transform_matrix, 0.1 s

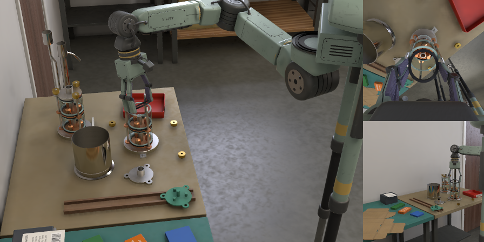R 718 16 162, -18 9 -98, -46 -89 0, 70. Base. Camera 267 1300 1026, 20 -80 -57, -97 -24 0
matrix: 0.869 -0.462 -0.178 0.718 -0.452 -0.887 0.094 0.016 -0.202 -0.001 -0.979 0.162; gripper: 0.070
base: 0.000 0.000 0.000

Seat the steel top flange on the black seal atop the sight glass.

matrix: 0.878 -0.469 -0.096 0.720 -0.466 -0.883 0.054 0.016 -0.110 -0.002 -0.994 0.164
